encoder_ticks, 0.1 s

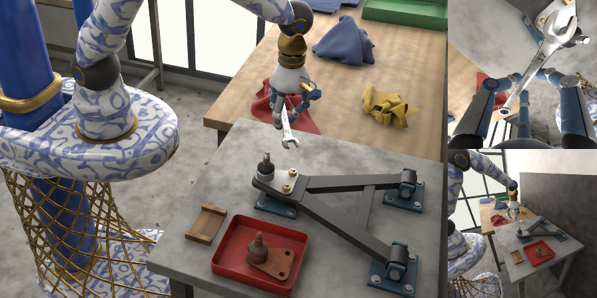R joints 16 27 38 102 -18 57 -173, 499 113 155, 0 3 -100, -93 -36 -2, 34, tips 0 -10 147, 26 19 147, -26 19 147. Torso joints 520. Base. Camera 692 -812 801, -28 73 -62, 93 36 0
2233,2355,2485,3205,1847,2697,83,34,0,-10,147,26,19,147,-26,19,147,520,0,0,2048

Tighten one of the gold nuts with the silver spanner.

2260,2416,2538,3225,1764,2652,107,20,0,-2,143,25,14,146,-26,14,146,519,0,0,2048
